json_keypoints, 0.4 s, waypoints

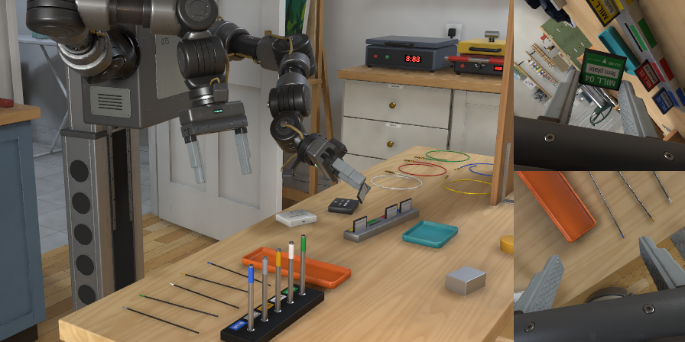R 511 -497 967, 28 -15 -95, -55 -83 -3, 82. L 687 -213 892, 88 -28 -37, 0 80 -60, 42. Camera 1054 -1578 1301, -39 88 -26, 91 41 1
{"right": {"points": [476.5, -478.2, 1080.4, 538.8, -454.2, 968.3, 482.2, -539.0, 965.1]}, "left": {"points": [580.6, -179.3, 937.3, 686.7, -187.9, 873.8, 686.5, -238.0, 910.9]}}

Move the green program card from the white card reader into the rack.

{"right": {"points": [476.5, -478.2, 1080.4, 538.8, -454.1, 968.4, 482.3, -539.0, 965.2]}, "left": {"points": [595.7, -183.6, 926.4, 707.8, -197.1, 879.3, 699.3, -241.3, 896.3]}}
